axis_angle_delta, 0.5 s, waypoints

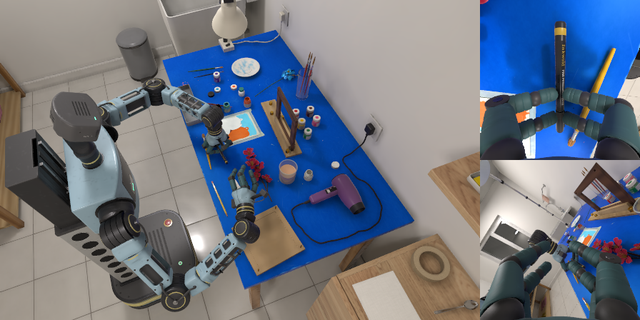R 505 -151 189, 33 94 0, 53 -19 -82, 26, tips 19 -21 131, 19 21 131, -19 21 131, -19 -21 131. L 485 103 16, 0 0 -100, -100 -8 0, 4, tips 19 10 108, 19 -10 108, -19 -10 108, -19 11 107. Base. Camera 304 -738 1185, 18 53 -83, 93 -38 -5

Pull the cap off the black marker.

right position: 0.0 0.0 0.0; thumb: 0.0 0.0 0.0; index: 0.0 0.1 0.0; middle: 0.0 0.0 0.0; ring: 0.0 0.0 0.0
left position: 0.0 0.0 -2.3; gripper: 0.1; thumb: 0.0 0.0 -0.1; index: 0.0 0.0 0.0; middle: 0.0 0.0 -0.1; ring: 0.0 0.0 0.0
